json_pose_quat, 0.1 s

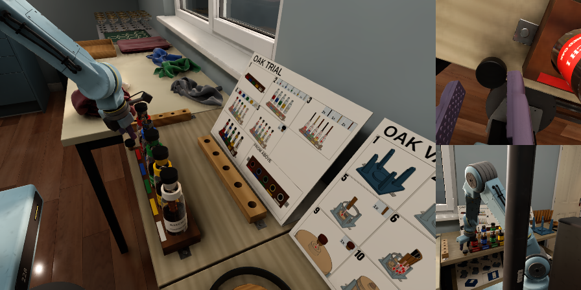R 472 208 64, 22 13 -97, 52 -86 0, 42. Base. Camera 460 -444 477, 33 73 -60, 91 -41 1
{"arm": {"position": [0.472, 0.208, 0.064], "rotation": [0.033, -0.955, -0.266, -0.125], "gripper": 0.042}, "base": [0.000, 0.000, 0.000]}

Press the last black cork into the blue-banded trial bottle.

{"arm": {"position": [0.471, 0.208, 0.059], "rotation": [0.034, -0.955, -0.266, -0.125]}}
